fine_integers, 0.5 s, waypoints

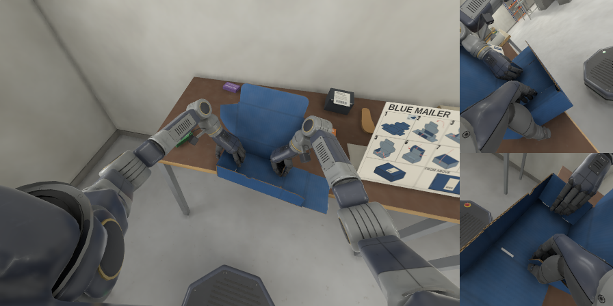R 550 -57 797, -13 -27 -96, 0 96 -27, 0, tips 20 39 123, 21 52 125, 4 47 123, -12 43 120, -28 49 109. L 537 164 817, 0 -1 -100, 10 99 -1, 77, tips 16 -3 126, 21 -98 127, 4 -93 125, -13 -92 121, -27 -94 107. Base. Camera 102 23 1437, 59 18 -78, 30 -96 0
55025,-5704,79738,-211,-29858,4097,0,1989,3873,12310,2118,5180,12476,355,4743,12333,-1207,4344,12008,-2751,4867,10910,53676,16426,81661,1619,31337,-86,7716,1559,-310,12584,2051,-9786,12664,403,-9266,12530,-1261,-9213,12131,-2723,-9367,10733,0,0,0

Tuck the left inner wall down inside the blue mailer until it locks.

54564,-6297,78156,-199,-29429,4705,0,2097,7343,10426,1961,3207,11518,470,4064,11920,-1166,4197,11929,-2800,4892,10922,53881,17118,80261,1583,31363,-44,7722,1551,-284,12645,2044,-9784,12682,416,-9177,12568,-1262,-9243,12121,-2714,-9374,10729,57,11,1
